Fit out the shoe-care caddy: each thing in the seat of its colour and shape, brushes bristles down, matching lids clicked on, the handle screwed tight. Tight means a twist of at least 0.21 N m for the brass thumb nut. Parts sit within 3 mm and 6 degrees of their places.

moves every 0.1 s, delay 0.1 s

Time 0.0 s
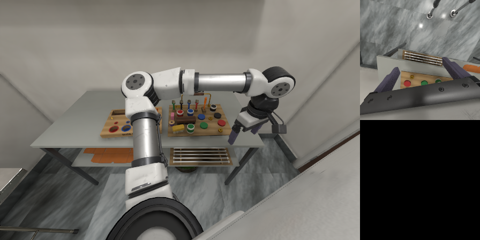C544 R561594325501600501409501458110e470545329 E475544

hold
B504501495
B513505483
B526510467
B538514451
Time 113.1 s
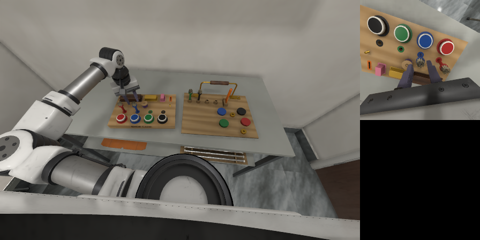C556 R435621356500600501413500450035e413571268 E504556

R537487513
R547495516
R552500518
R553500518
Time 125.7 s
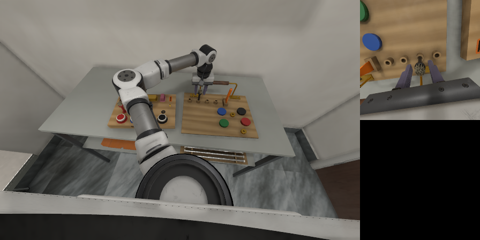C556 R528634383500600500400500500041e457573326 E504556

hold
hold
R500500500500500499480
hold
hold
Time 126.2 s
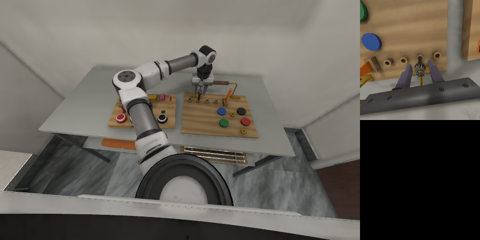C556 R528634383501600500400501500039e457574326 E504556

hold
hold
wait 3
R500492500
R499483500
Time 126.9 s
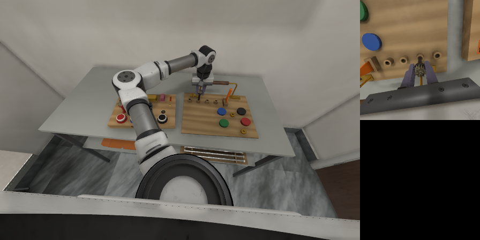C556 R528634383501600500400501500025e456574326 E504556

R498473499
R495470498
R485475493
R472483487
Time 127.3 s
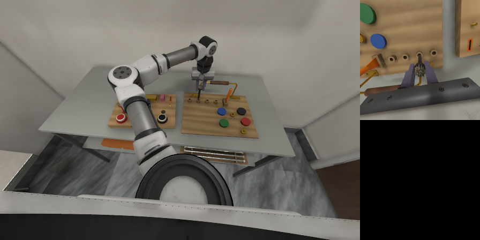C556 R526624382501600501400501500025e456569325 E504556

R460492481
R453495478
R451498476499500501500
R450498476
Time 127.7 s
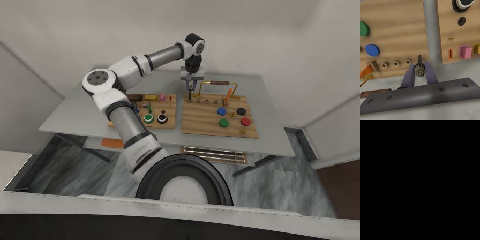C556 R510620374501600501400501500025e443567316 E504556

R451498476e465503464
R451498477
R451499477
R452500478
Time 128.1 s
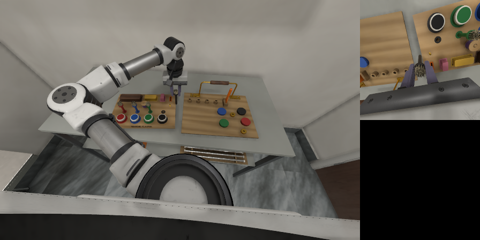C556 R490619365500600500400500500025e429567301 E504556

R458503480
R467507484
R481511490
R492513496
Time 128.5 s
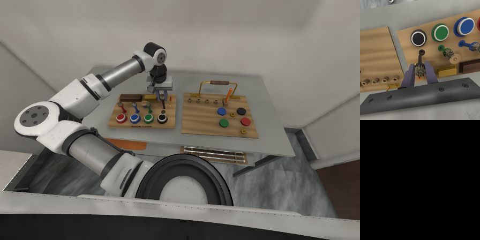C556 R474621357500600500400500500025e419569286 E504556

R498509499
R500504500
hold
hold
hold
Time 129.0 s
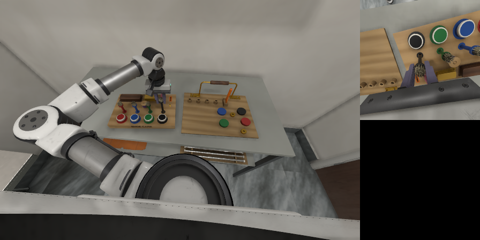C556 R473624356500600500400500500025e418570284 E504556

R500502500
R500504501501500500500
R500506501
R500506500
R500506500
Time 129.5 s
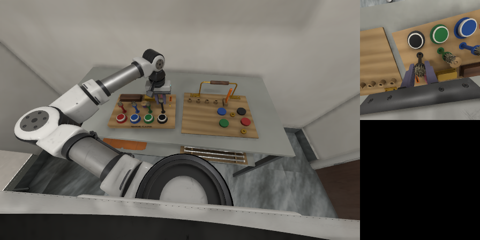C556 R473626357500600501400500500025e418571284 E504556

R500506500
R500506500
R500506500
R500506500
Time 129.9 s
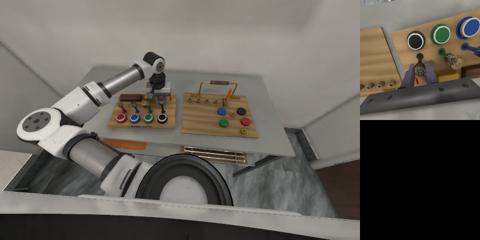C556 R473628357500600501400500500025e418572284 E504556

R500506500
R501506500
R500506500
R500506500
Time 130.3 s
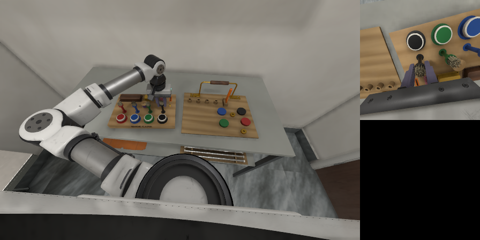C556 R473631357500600501400500500025e418574284 E504556

R500506500
R500505500
R500503500
hold
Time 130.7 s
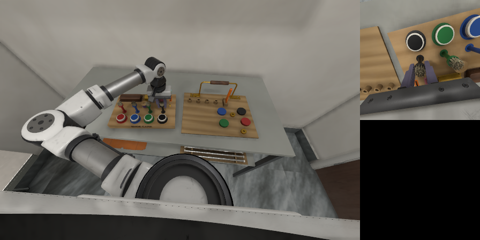C556 R473633357500600501400500500025e418575284 E504556

hold
R500501500500500500510
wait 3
R500500500
hold
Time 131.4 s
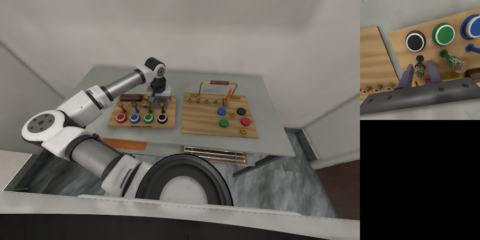C556 R473633357500600501400500500035e418575284 E504556

hold
hold
hold
hold
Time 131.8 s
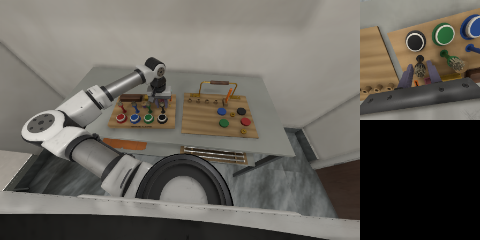C556 R473633357500600501400500500035e418575284 E504556

R500490500
R500478500
R501463501
R505455502500500500496
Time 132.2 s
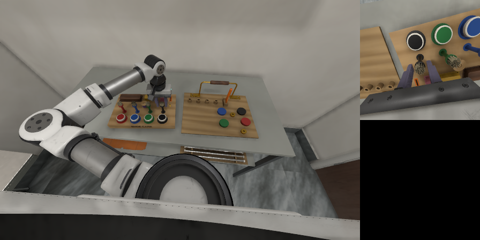C556 R473629357500600501400500500035e418573284 E504556

R516461504
R528473506
R541486510
R551494512500501500500
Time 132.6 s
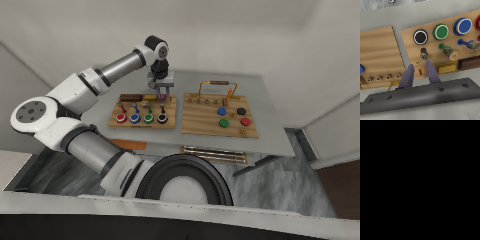C556 R479614358500600501400500500031e421565288 E504556

R557498513500502500500
R557498513500502500500
R557498513500502500500
R557498513
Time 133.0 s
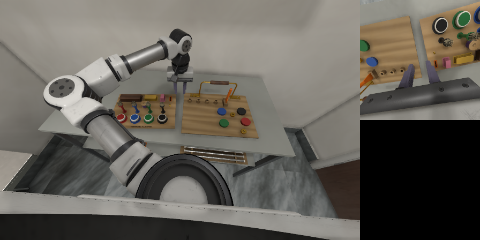C556 R501612363500600501400500502031e432562304 E504556

R557498513500502499500
R557498513500502499500
R557498513
R557498513501502500500
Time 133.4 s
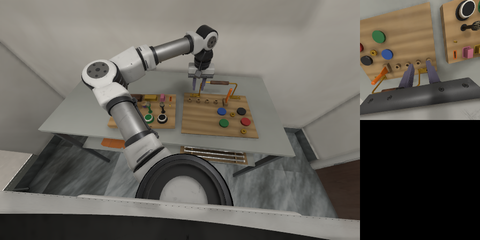C556 R524611369500600500400500504031e449561319 E504556

R557498513
R557498513500502500500
R557498513
R556499513501501499500
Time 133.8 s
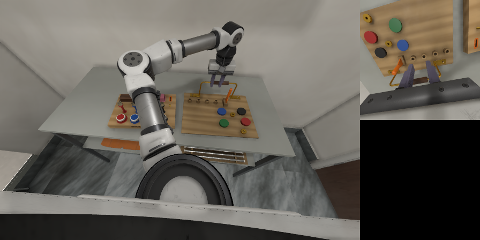C556 R547610374500600500400500507031e469560329 E504556

R550503512501501499500
R541508511
R525513507
R511514503
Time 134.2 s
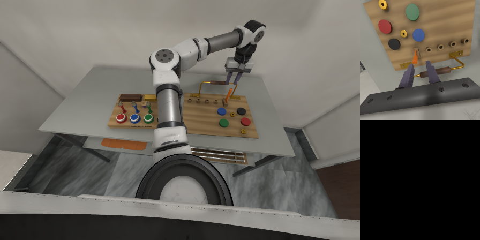C556 R568612379500600500400500508031e489562334 E504556

R502510501
hold
R500501500
hold
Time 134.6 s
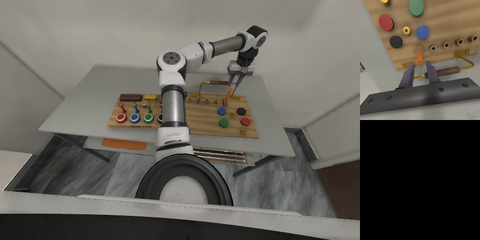C556 R571616380501600500400501508031e492564335 E504556

hold
R500509500
R500517500
R500525500
R500525500
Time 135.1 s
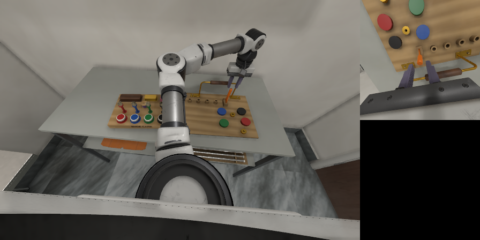C556 R571619380501600500400501508031e491565335 E504556

R500522499
R500515500
R500508500
hold
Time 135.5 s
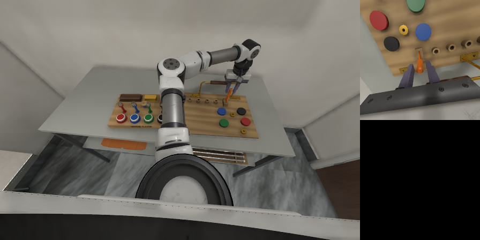C556 R571627380501600501400501508031e491569336 E504556

hold
R500500500
R500500500500500500480
hold
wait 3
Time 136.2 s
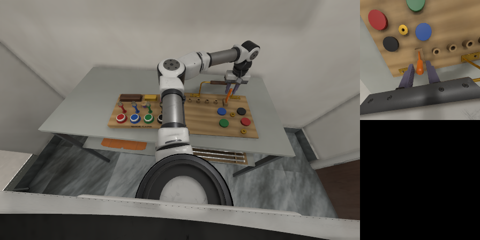C556 R571628380501600501400501508024e491570336 E504556

hold
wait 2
R500491500
R499481500
R498469500
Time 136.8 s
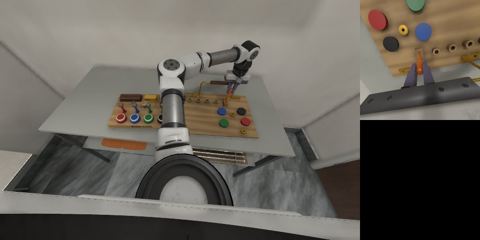C556 R571627380501600500400501508015e491569336 E504556

R495463500
R485466501
R472475501
R457488502500499500500
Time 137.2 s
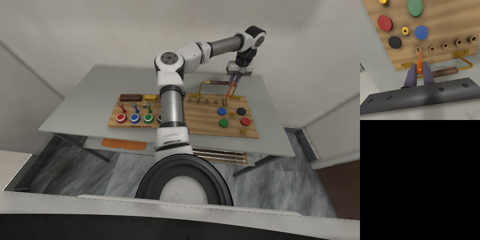C556 R568614380501600501400501508015e489563335 E504556

R448497502500498500500
R442501503500498500500
R441501502499498501500
R441501502499498501500
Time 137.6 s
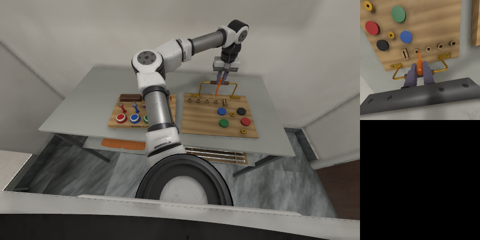C556 R549611381501600501400501506015e472561331 E504556

R442502502500498500500
R442502503500498500500
R442501503
R442500503499498501500
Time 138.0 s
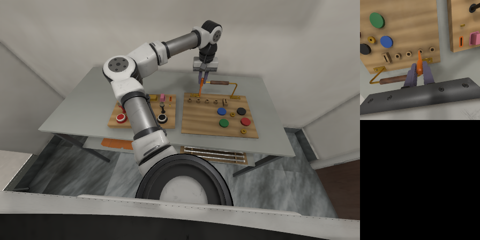C556 R525612381501600501400501503015e455562323 E504556

R441501503500498501500
R441502502500498500500
R443503502
R449506502500499500500
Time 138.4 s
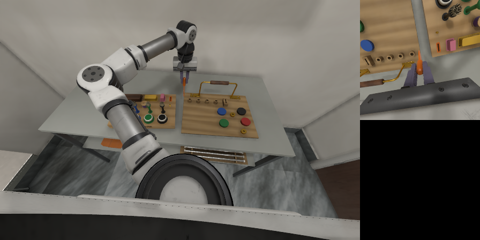C556 R501612382500600501400500501015e442563313 E504556

R458509502
R474513502
R488513501
R497510500
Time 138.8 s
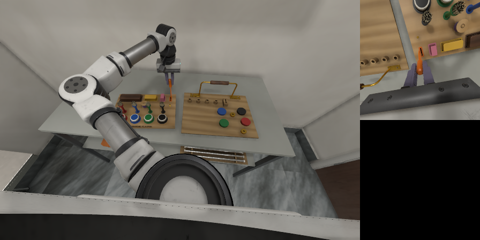C556 R483616383500600501400500500015e434565307 E504556

hold
R500501500
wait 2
R501501500
R501504500
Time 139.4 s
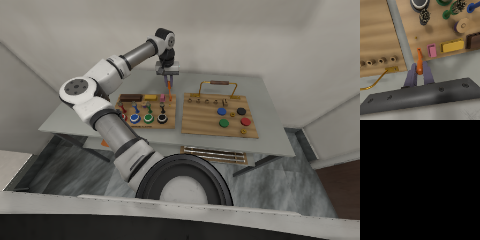C556 R482618383500600501400500500015e433566306 E504556

R501506499
R500506500
R500506500
R500506500
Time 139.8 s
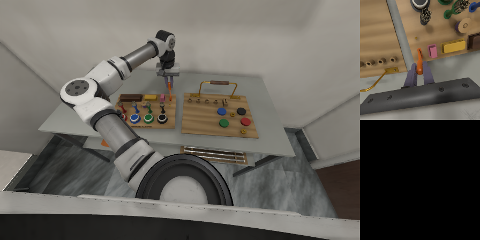C556 R483620383500600501400500500015e433567306 E504556

R500506500
R500505500
R500506500
R500506500
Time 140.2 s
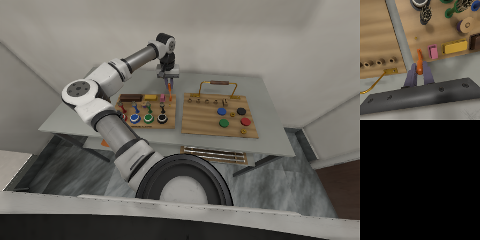C556 R483623383500600501400500500015e433569307 E504556

R500506500
R500506500
R500506500
R500506500
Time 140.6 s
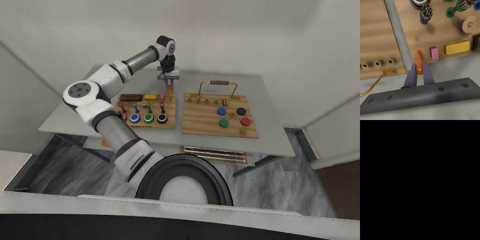C556 R483625383500600501400500500015e433570307 E504556

R500505500
R500503500
hold
hold
